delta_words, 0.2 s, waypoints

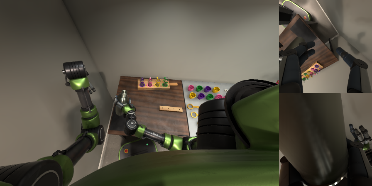R -143 644 337, -63 0 78, -67 -50 -54, 53, tips 0 -47 146, 12 22 144, -12 24 145. L -326 563 365, 0 100 0, -66 0 75, 56, tips 0 37 146, 12 -35 146, -12 -35 146. Base. Head -15 60. Camera 885, 0 87 50, 100 0 0

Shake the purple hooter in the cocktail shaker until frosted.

R left 39 down 24 near 38 tipaway 10 ccw 5 tipright 9 close 17t500535495i500469486m500468485 L right 0 tipaway 0 open 1t500500499i500499500m500499500 B500500500
